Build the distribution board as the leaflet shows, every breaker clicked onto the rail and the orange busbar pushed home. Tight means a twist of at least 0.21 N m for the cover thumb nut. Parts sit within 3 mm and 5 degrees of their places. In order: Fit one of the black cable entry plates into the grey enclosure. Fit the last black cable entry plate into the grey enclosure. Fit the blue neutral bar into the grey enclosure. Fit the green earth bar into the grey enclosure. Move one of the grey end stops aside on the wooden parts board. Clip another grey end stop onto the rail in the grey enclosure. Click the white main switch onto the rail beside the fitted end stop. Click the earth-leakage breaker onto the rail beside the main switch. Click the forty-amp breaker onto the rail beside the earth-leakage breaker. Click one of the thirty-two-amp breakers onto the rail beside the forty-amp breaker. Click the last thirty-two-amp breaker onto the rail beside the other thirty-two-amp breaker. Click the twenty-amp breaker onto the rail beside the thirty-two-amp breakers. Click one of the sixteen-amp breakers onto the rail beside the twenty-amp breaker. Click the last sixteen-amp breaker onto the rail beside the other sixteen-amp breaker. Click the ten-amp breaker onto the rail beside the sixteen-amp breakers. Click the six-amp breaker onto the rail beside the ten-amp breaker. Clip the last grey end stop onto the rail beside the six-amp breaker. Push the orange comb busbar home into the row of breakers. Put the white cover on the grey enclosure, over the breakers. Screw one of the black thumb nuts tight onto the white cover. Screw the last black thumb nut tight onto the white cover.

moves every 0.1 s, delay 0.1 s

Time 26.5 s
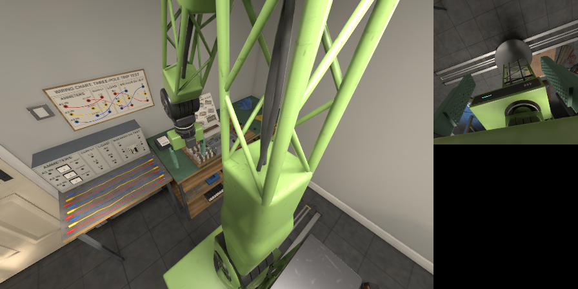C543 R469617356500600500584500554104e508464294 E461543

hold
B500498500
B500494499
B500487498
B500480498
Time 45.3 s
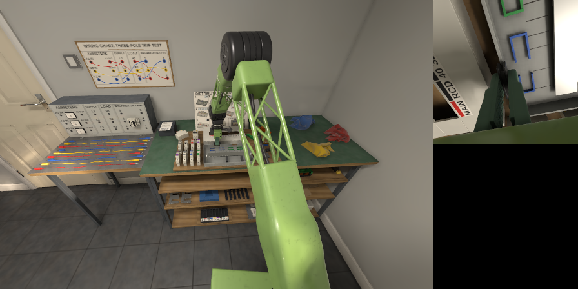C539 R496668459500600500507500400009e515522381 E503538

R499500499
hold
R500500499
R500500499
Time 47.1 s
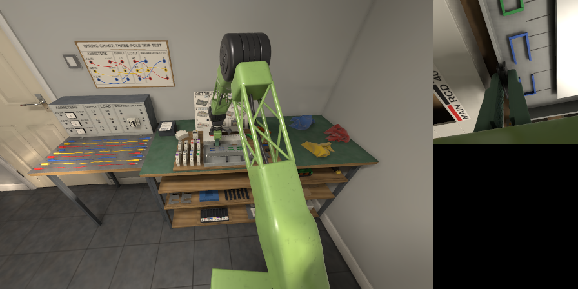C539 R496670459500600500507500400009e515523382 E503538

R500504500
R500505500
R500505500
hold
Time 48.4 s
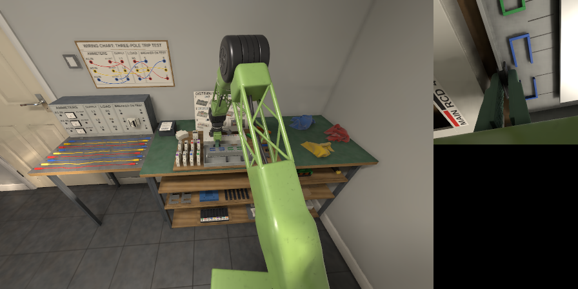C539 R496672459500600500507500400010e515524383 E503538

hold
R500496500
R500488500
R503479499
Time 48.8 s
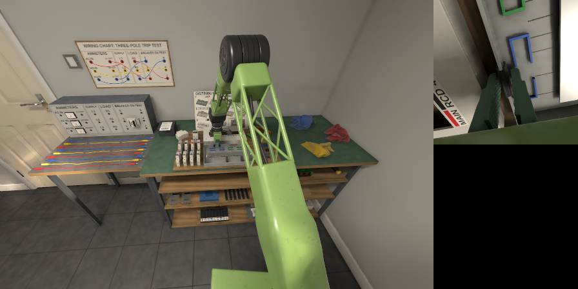C539 R496671459500600500507500400018e515522382 E503538

R509474499
R520473498
R535476496
R546481495
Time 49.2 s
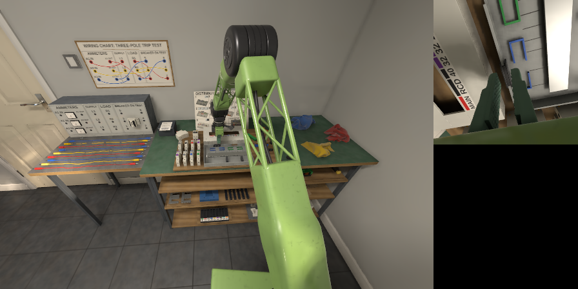C539 R503660458500600500507500400018e522515377 E503538

R551486495
R552491494
R553494494
R553496494
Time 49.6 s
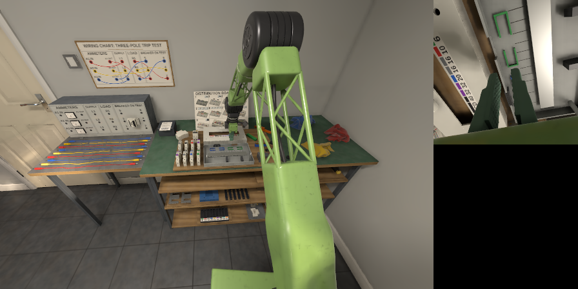C539 R525654456499600500507500400018e535510373 E503538

R553498494
R553499494
R553501494
R553504494
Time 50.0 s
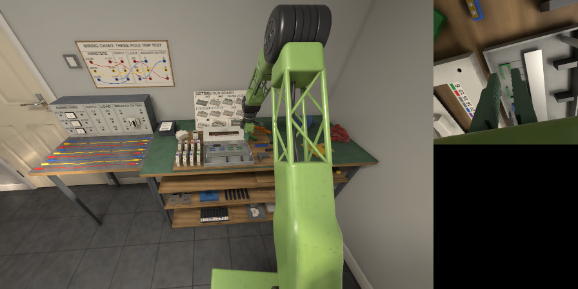C539 R545654454499600500507500400018e545509372 E503538

R553506494
R552509495
R549513495
R542516495
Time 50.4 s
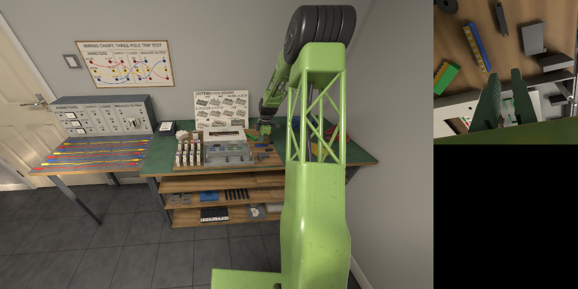C539 R568656451499600500507500400018e559509372 E503538

R530519496
R517519498
R507515499
R502509499
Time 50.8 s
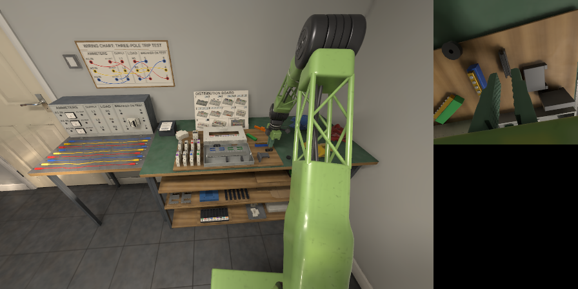C539 R582664449499600500507500400018e568513375 E503538

R500506500
R500504501
hold
hold
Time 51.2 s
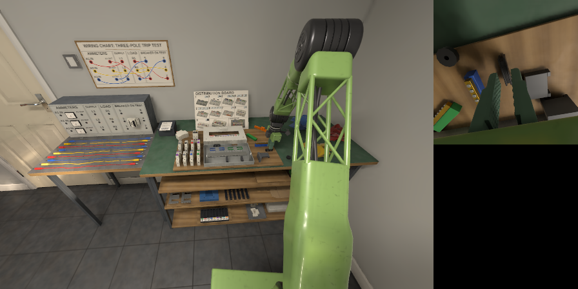C539 R582667449500600500507500400018e568515376 E503538

R500506500500500500507
R500512500
R500515500
R500512500
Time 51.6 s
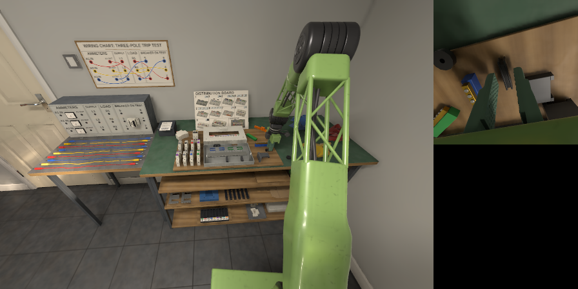C539 R582671449500600500507500400025e568517378 E503538

R500508501
R500506501
hold
hold
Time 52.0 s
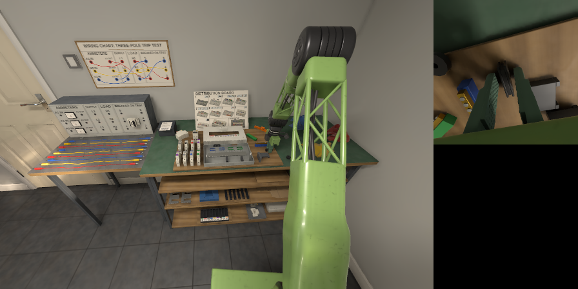C539 R582674450500600500507500400025e569519380 E503538

hold
R500500500500500500475
hold
hold
hold
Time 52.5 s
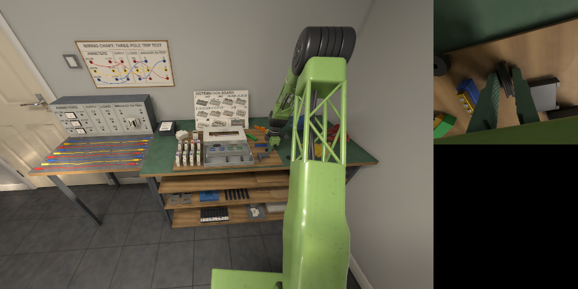C539 R582674450500600500507500400010e569519380 E503538

hold
hold
R500499500
R499492500
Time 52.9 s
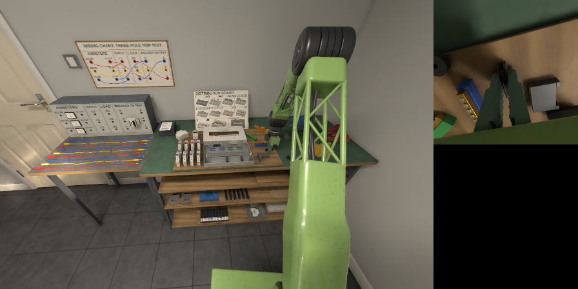C539 R582674450500600500507500400010e569519380 E503538

R496483500
R485477503
R472476506
R460479508
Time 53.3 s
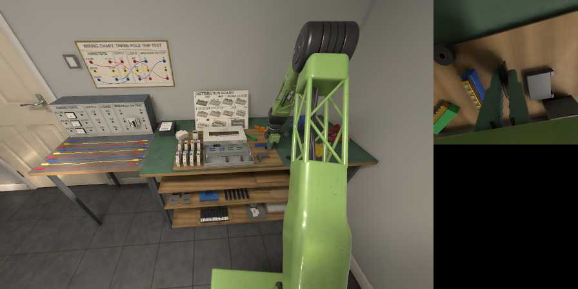C539 R578666451500600500507500400010e564514376 E503538

R453483509
R450487511
R449489511
R448493511
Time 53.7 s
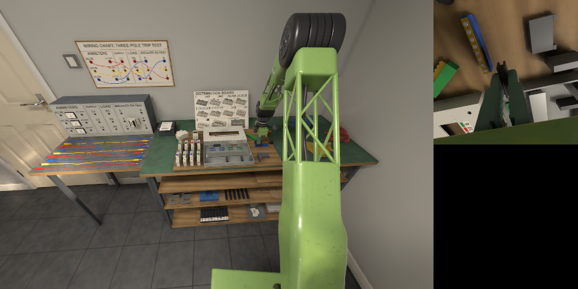C539 R560660454500600500507500400010e554512375 E503538

R448497511
R450501511
R453505509
R463510507
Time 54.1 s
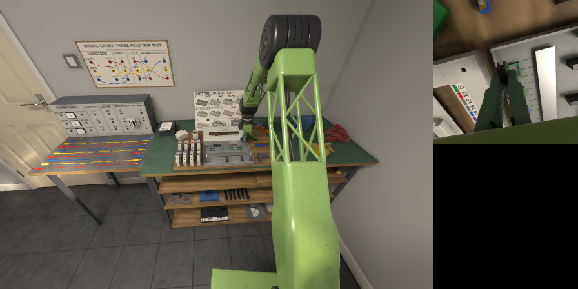C539 R538658459500600500507500400010e541514377 E503538

R475514505
R488515503
R496511501
R500507500
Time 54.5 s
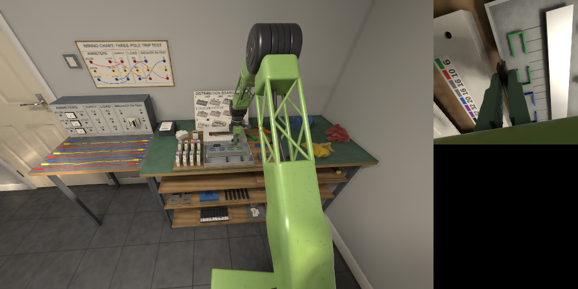C539 R526663461500600500507500400010e534518381 E503538

R500505500
hold
hold
hold
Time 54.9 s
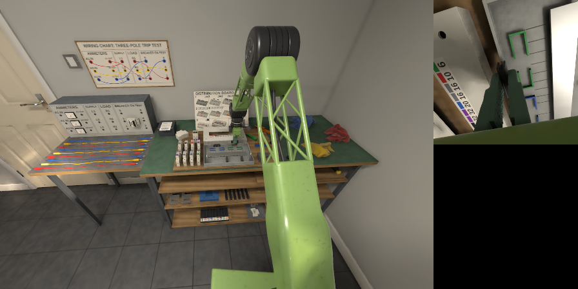C539 R526666461500600500507500400010e534519382 E503538

R500501500
R500503500
R500505500
R500505500
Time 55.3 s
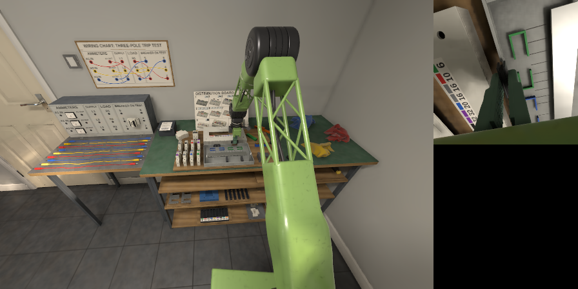C539 R526666461500600500507500400010e534519382 E503538

R500505500
R500505500
R500507500
R500500500
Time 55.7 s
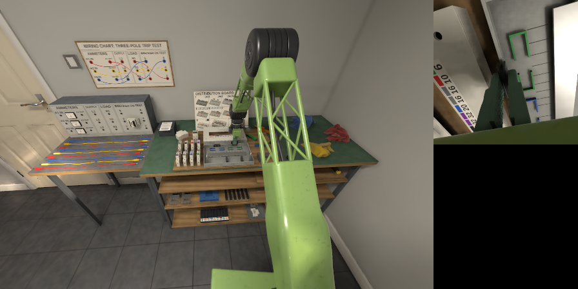C539 R526668462499600500507500400009e534520383 E503538

hold
hold
hold
hold
hold
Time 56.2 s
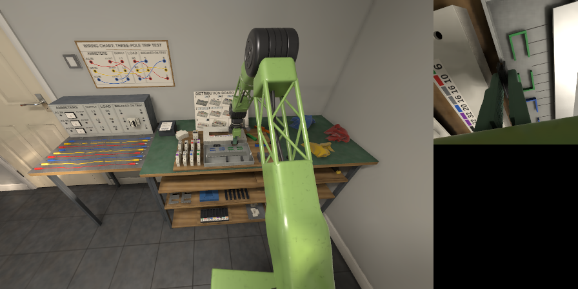C539 R526667461500600500507500400009e533520383 E503538

hold
R501501500
R502501500
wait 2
R499500501
hold
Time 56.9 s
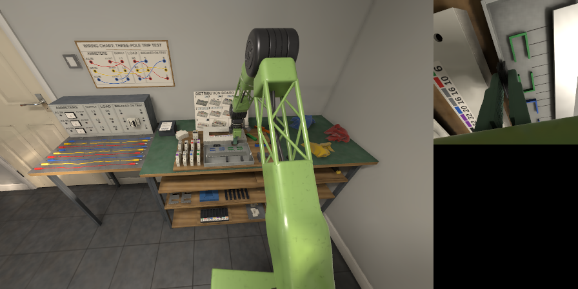C539 R526668461500600500507500400010e534520383 E503538

R499500500
R499500499
hold
R500501498
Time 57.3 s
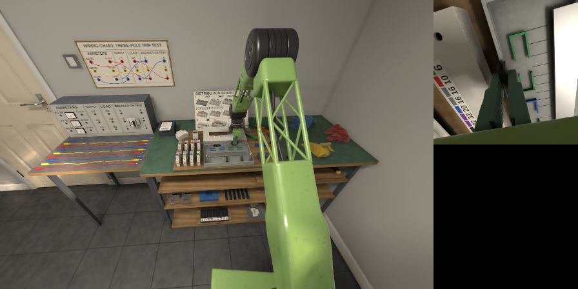C539 R526668461500600500507500400010e533520383 E503538

hold
R501500499
hold
R502501500
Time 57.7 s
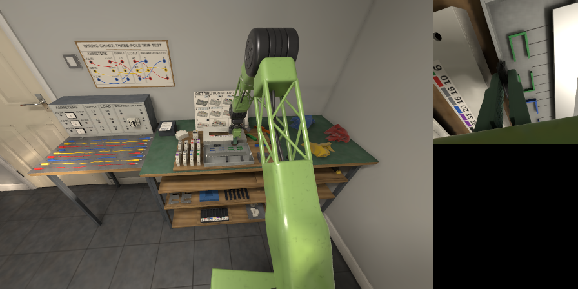C539 R526668461500600500507500400010e534520383 E503538

hold
R500500501
R499500502
hold
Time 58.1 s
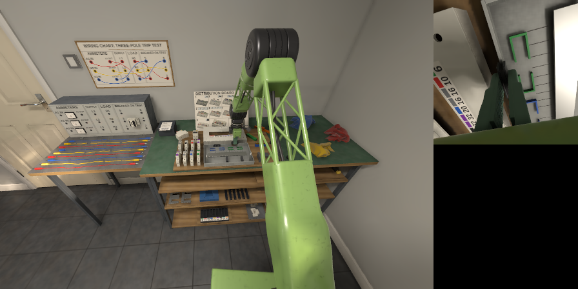C539 R526668462500600500507500400009e534520383 E503538

R499501500
R499502499
R500503499
R500504500
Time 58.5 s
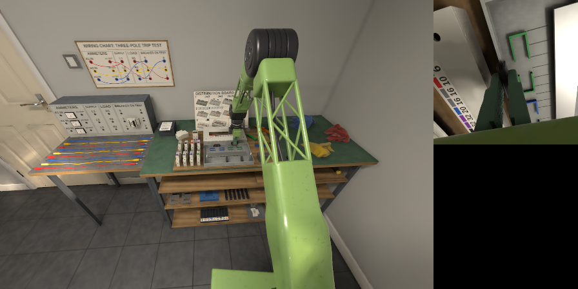C539 R526668461500600500507500400009e533520383 E503538

R500505500
R500505500
R500505500
R500505500
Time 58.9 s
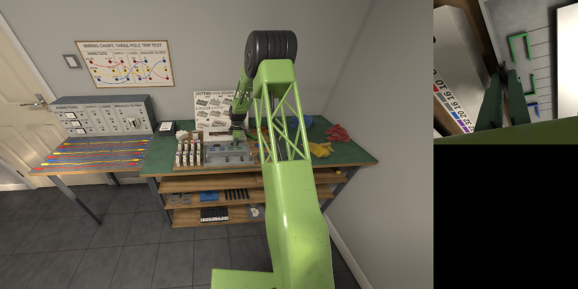C539 R526670461500600500507500400010e533521384 E503538

R500505500
R500504500
hold
R500502500
hold
hold
R500500500
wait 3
R500500500500500500510
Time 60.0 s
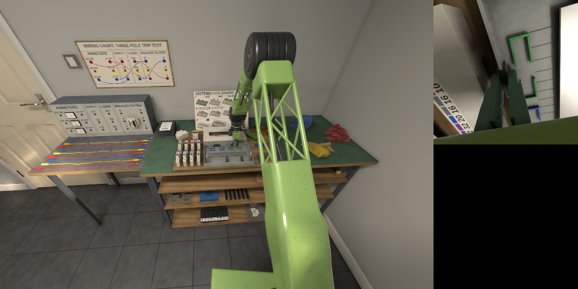C539 R526672461500600500507500400009e533522385 E503538

R500500500500500500508
hold
hold
hold
R500493500
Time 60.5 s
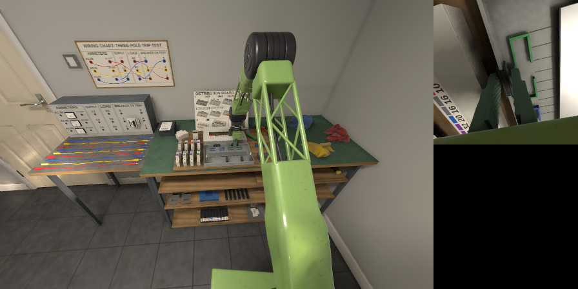C539 R526672461500600500507500400018e533522385 E503538

R500485500
R504479500
R509478500
R523479500
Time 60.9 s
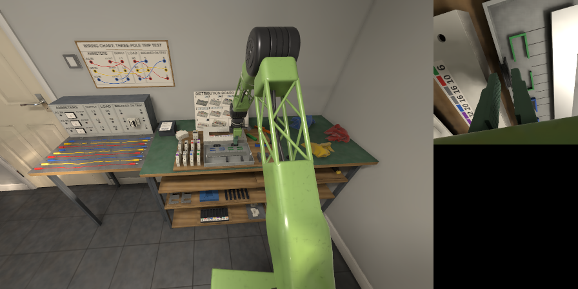C539 R528664461500600500507500400018e535518381 E503538

R536482501
R545487502
R548490501
R550494501
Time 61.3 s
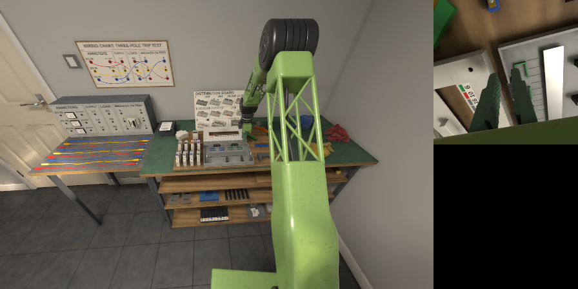C539 R546658462500600500507500400018e546515378 E503538

R550497502
R547502502
R543506501
R533509501
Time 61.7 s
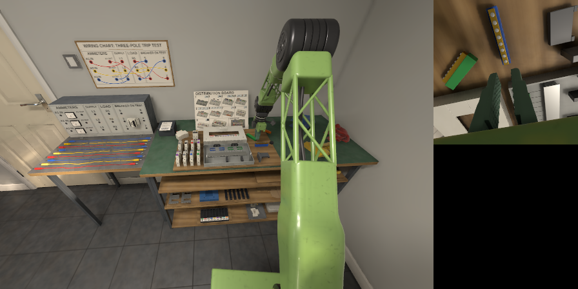C539 R564658462499600500507500400018e555515378 E503538

R522512501
R511512501
R503509500
R500506500
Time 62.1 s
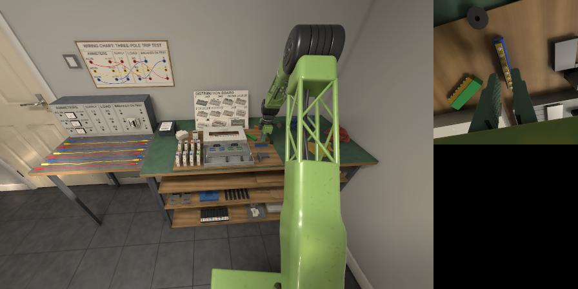C539 R572662463500600500507500400018e562518380 E503538

R500504500
hold
hold
R500500500
hold
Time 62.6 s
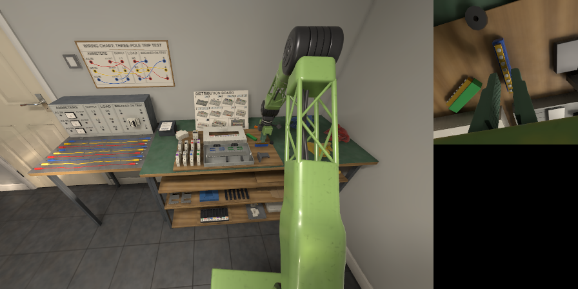C539 R572664463500600500507500400018e562519381 E503538

R500500500501500500513
hold
R500500500
hold
R500501500
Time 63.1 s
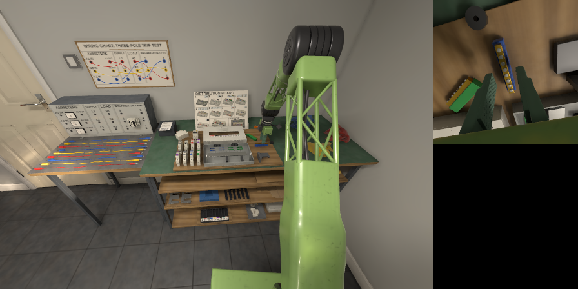C539 R572664462500600501507501400031e562519381 E503538

R500507500
R500515500
R500519500
R500517500
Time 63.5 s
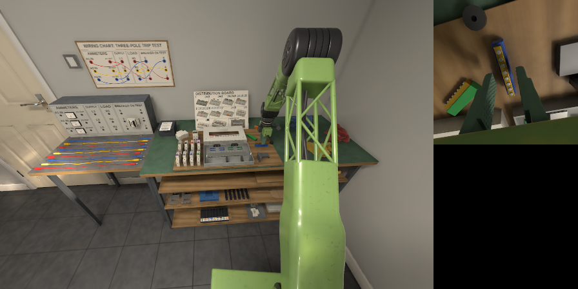C539 R572667463500600501507501400031e562520383 E503538

R500512500
R499508500
R499504499
hold
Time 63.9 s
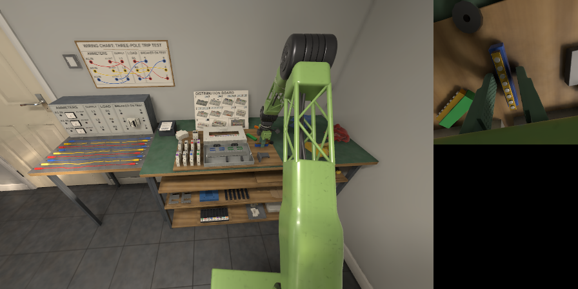C539 R572673463500600501507501400031e562523385 E503538

hold
hold
R500500500500500500469
hold
hold
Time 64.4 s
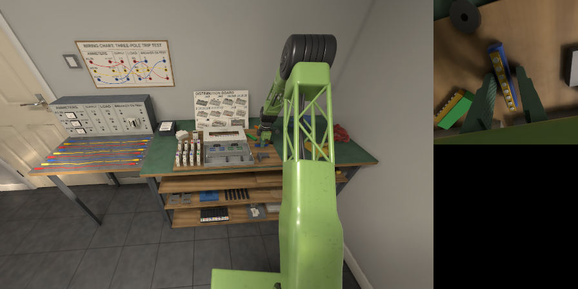C539 R572673462500600501507501400028e562523386 E503538

hold
hold
hold
R500496500
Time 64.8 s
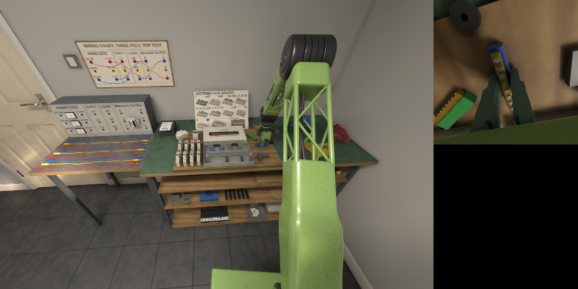C539 R572673462500600501507501400015e562523386 E503538

R500489500
R493481499
R481476498
R468476496
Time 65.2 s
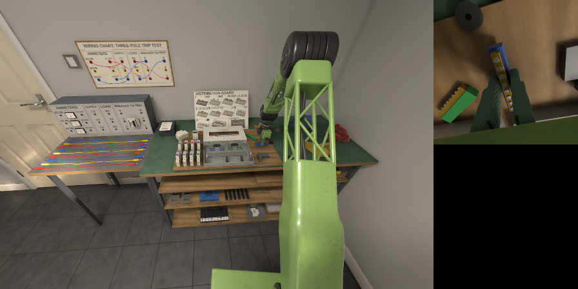C539 R571669462500600501507501400015e561521383 E503538

R458480494
R452486493
R450489493
R449492493
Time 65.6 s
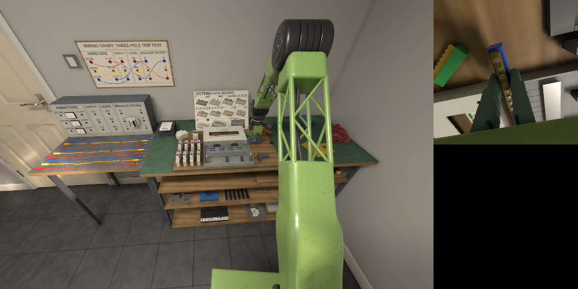C539 R554660460500600501507501400015e551515378 E503538

R448495493
R448496493
R449498493
R449501493
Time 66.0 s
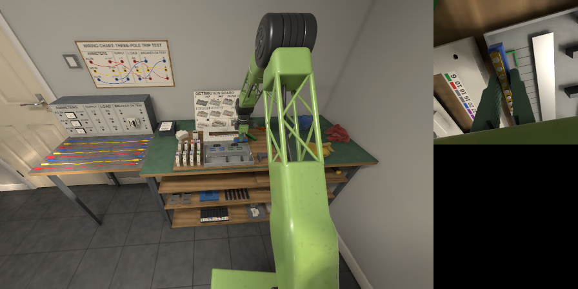C539 R532658457500600501507501400015e537512375 E503538

R448503493
R450506494
R453510494499500500500
R461514495
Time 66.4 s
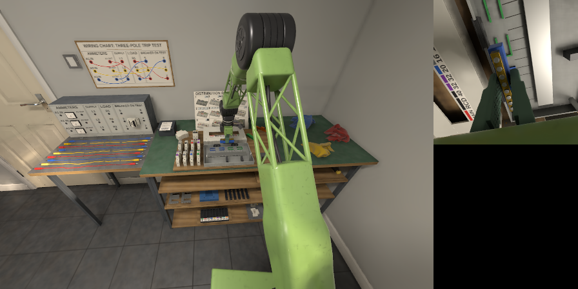C539 R507659454500600501507501400015e521514375 E503538

R472517496
R485517498
R494514499
R499509500
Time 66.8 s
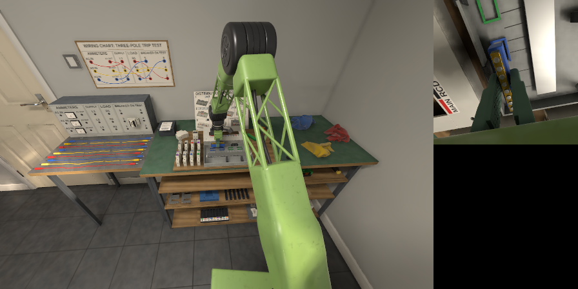C539 R497666452500600500507500400015e516517377 E503538

R500505500
R500503500
hold
hold
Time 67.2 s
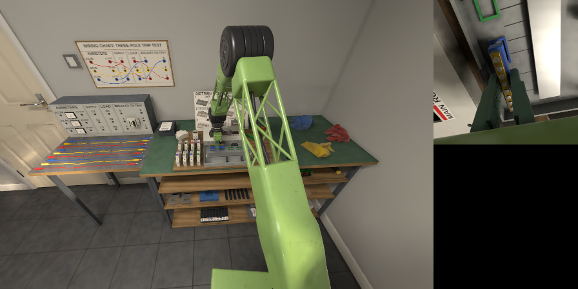C539 R496669452500600500507500400015e515519378 E503538

hold
R500501500
R500503500
R500505499
R500505499
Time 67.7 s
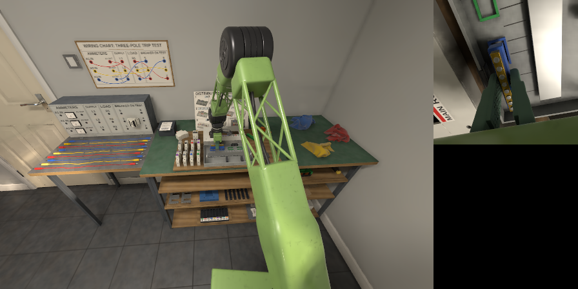C539 R496670452500600500507500400015e515519379 E503538

R500504500
R500504500
R499505500
R500500500
hold
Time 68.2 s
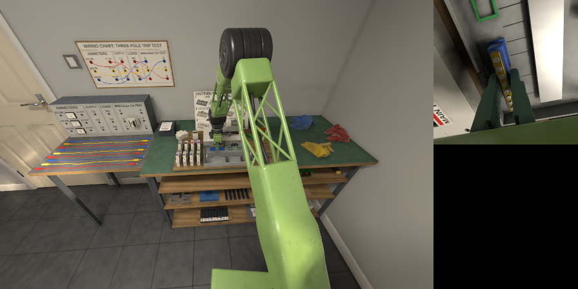C539 R496671452500600500507500400015e515520380 E503538

hold
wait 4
R500500500
R501500500
hold
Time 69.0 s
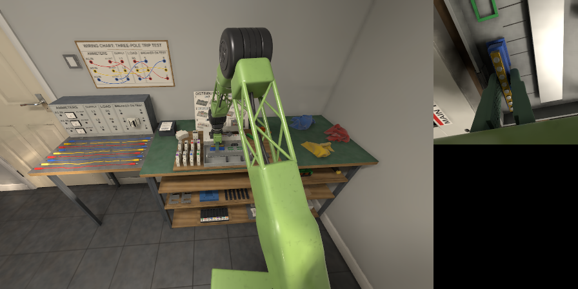C539 R496671452500600500507500400015e515520379 E503538

R500500501
hold
R499500501
R499500500
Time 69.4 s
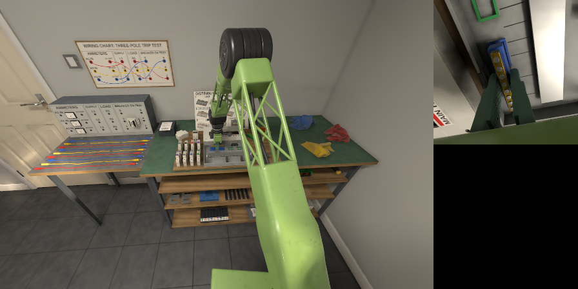C539 R497671452500600500507500400015e515520379 E503538

R499500499
hold
R500499498
hold
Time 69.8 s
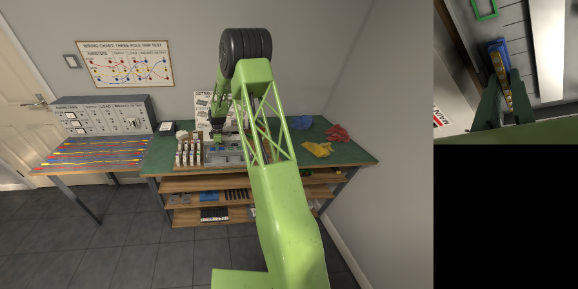C539 R496671452500600500507500400015e515520379 E503538

R501500498
R502500499
hold
R502501500
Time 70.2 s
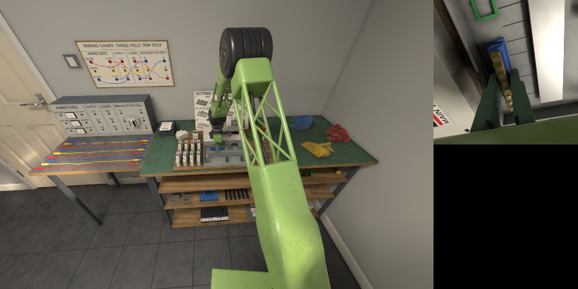C539 R497671452500600500507500400015e515520379 E503538

R501500501
R500500502
R499500502
R499501500
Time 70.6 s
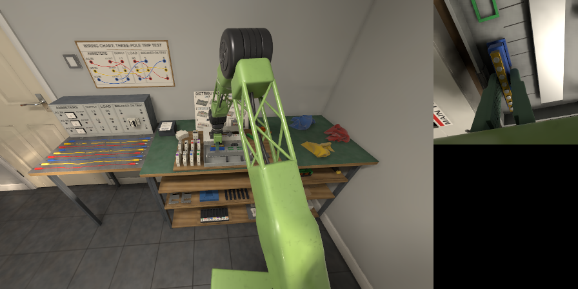C539 R497671452500600500507500400015e515520380 E503538

R500502499
R500502499
hold
R500501500
